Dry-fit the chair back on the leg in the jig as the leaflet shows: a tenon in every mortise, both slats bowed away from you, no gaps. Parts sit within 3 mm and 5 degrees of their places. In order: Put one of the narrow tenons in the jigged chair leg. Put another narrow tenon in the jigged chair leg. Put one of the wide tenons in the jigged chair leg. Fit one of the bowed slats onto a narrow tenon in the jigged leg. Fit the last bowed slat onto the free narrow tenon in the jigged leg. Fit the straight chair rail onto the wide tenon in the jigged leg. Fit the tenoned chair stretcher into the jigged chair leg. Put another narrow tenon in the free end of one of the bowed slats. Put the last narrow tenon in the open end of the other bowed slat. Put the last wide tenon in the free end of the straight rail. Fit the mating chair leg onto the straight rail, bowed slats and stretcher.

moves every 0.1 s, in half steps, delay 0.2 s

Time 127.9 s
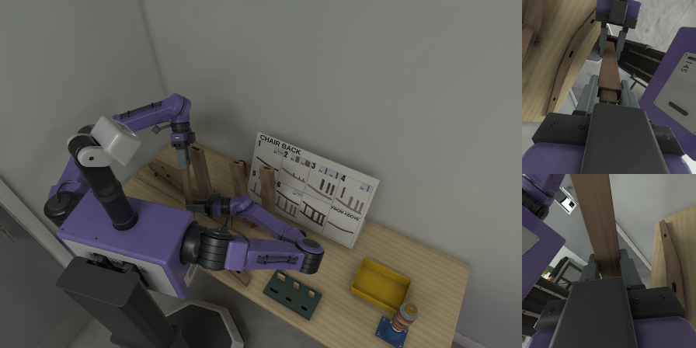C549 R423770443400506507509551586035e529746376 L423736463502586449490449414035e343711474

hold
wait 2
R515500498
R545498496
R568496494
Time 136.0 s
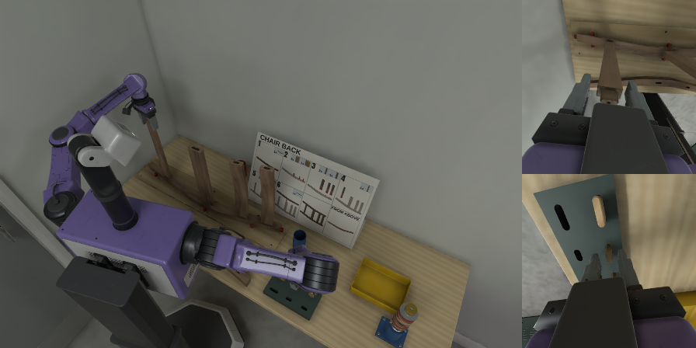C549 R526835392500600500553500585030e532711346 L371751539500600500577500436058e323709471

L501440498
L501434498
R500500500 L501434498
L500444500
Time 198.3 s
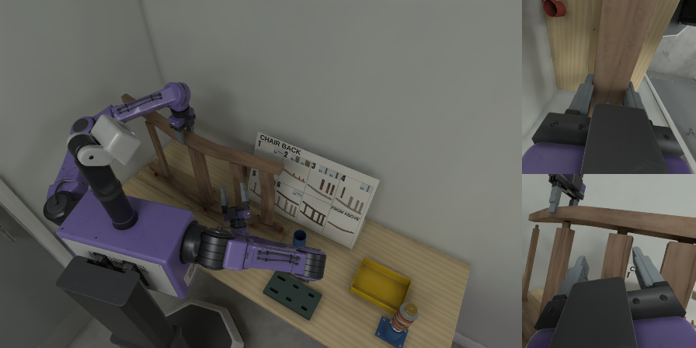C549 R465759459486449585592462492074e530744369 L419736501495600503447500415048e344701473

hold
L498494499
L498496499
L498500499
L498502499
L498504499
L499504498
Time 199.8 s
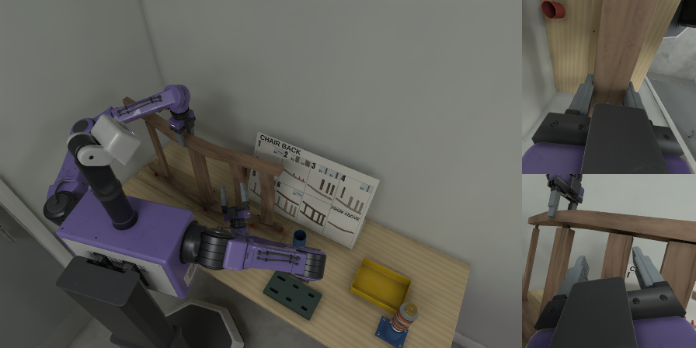C549 R466759459486449585592462492074e530744369 L419739501497600502447500415048e343703473

hold
hold
hold
hold
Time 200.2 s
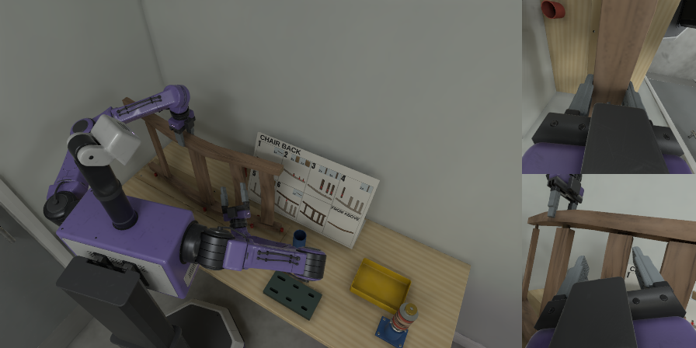C549 R466759459486449585592462492074e530744369 L419739501497600502447500415048e343703473

hold
L500496500
L500498500
hold
L499500498501500498500
L499500498
L499500498
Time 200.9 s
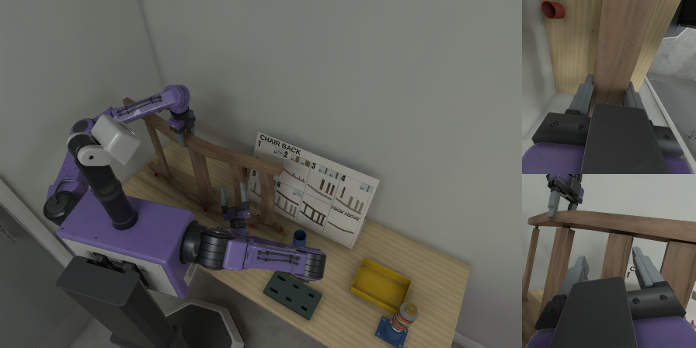C549 R466759459486449585592462492074e530744369 L419740501497600502447500415048e343703473

L500498500501500498500
hold
hold
hold
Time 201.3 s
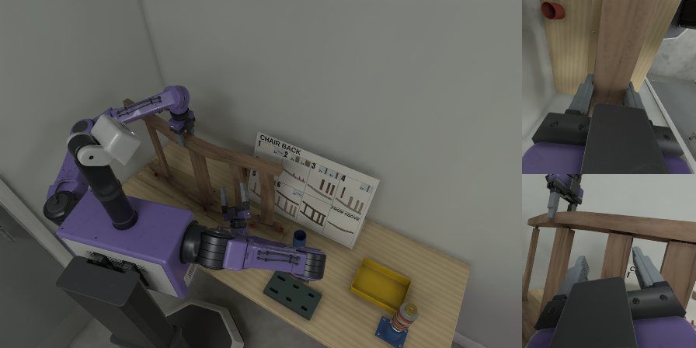C549 R465759459486449585592462492074e530744369 L419740501498600502447500415048e342704474

hold
L499498498
L499504498499500498500
L501508498
L501508498497500497500e498514501
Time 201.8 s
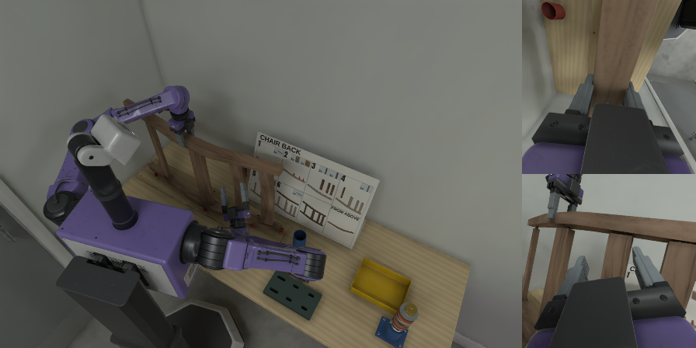C549 R466759459486449585592462492074e530744369 L419741501498600502447500415048e342705474

L501508498e498514501
L501508498e498512501
L501508498e499510502
L499512498
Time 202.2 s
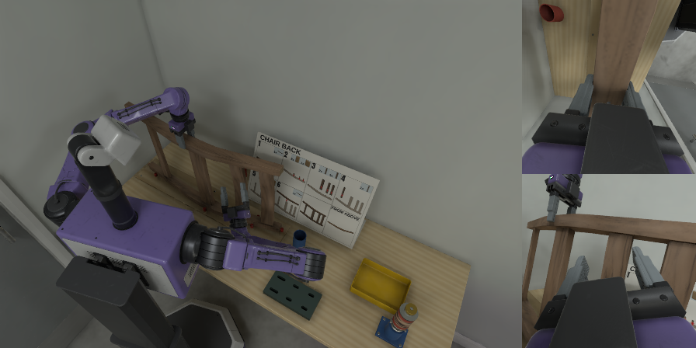C549 R465759459486449585592462492074e530744369 L419743501499600500447500415048e342707474

hold
L500514500
hold
hold
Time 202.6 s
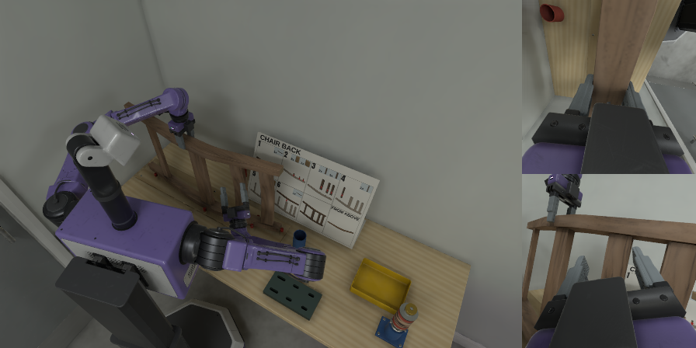C549 R465759459486448585592462492074e530744369 L419743501500600500447500415048e342707474

R501504496 L501504498500500500500
R503508488 L499496498500500500528
R505518474
R508526458
R509536440
R512544429 L499496498
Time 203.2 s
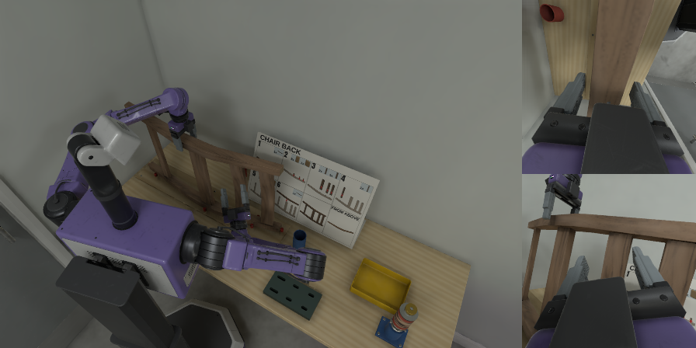C549 R466761457486449585592462492074e530744368 L419742501500600500447500415076e341707474

R511548424 L500492500
R512552422 L500484500
R512552420 L500468500
R514550421 L500450500
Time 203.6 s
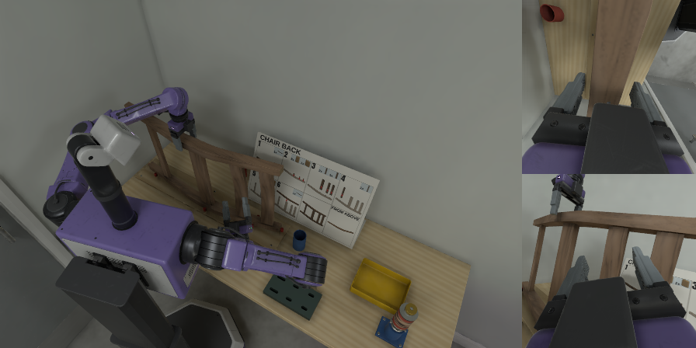C549 R468769444486449585592462492074e530743363 L419741500500600501447500415076e341706474

R512544429 L500430500
R509538440 L500416500e514450487
R506528456 L500402500e517444484
R504520470 L498398499e520440481
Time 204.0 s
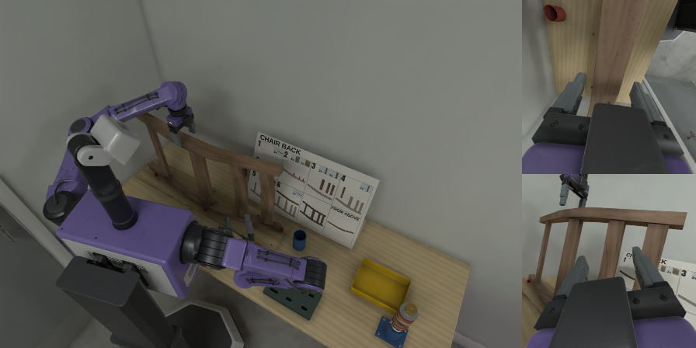C549 R470777431486449585592462492074e529744359 L419732500500600501447500415076e343699472

L500412500e518446480
L498436499
L500466500
hold
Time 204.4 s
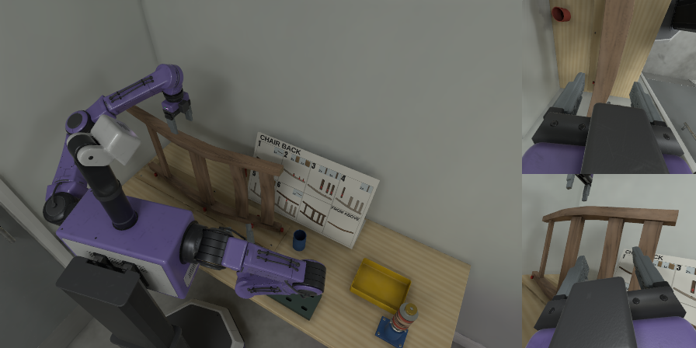C549 R471780426486449585592462492074e529745358 L418718500500600500447500415076e345691470

hold
hold
hold
hold
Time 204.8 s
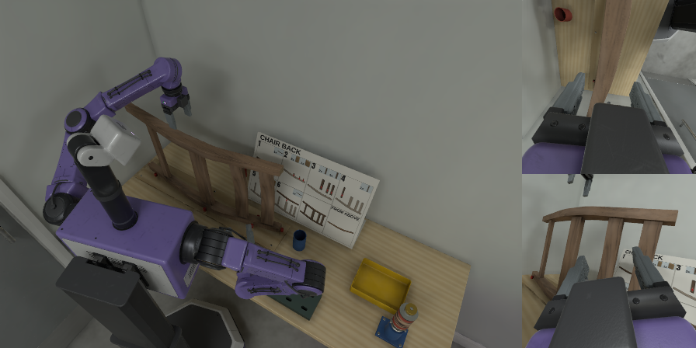C549 R471780426486449585592462492074e529745358 L418713500500600500447500415076e347688469

hold
hold
L499504502
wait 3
R500500500
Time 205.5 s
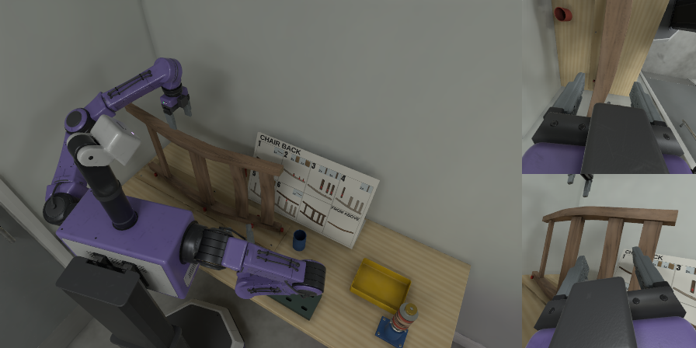C549 R471780426486449585592462492074e529745358 L418714501500600500447500415076e347688469

hold
hold
hold
hold
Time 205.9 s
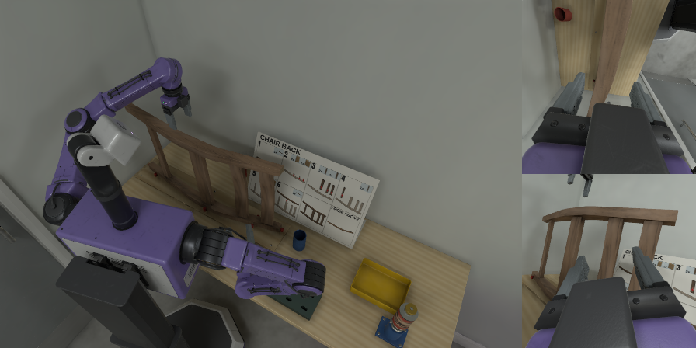C549 R471780426486449585592462492074e529745358 L418714501500600500447500415076e347688469

R500500500
hold
hold
hold
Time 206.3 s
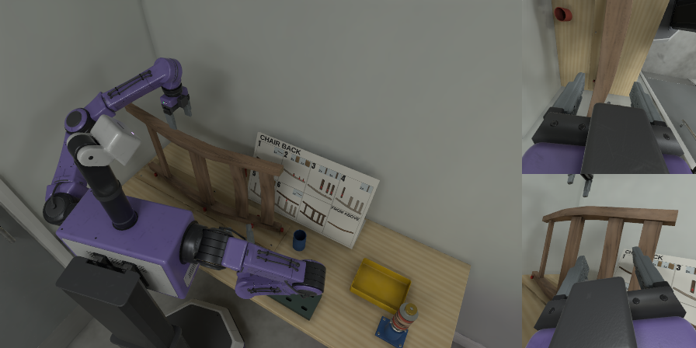C549 R471780426486449585592462492074e529745358 L418714501500600500447500415076e347688469

done
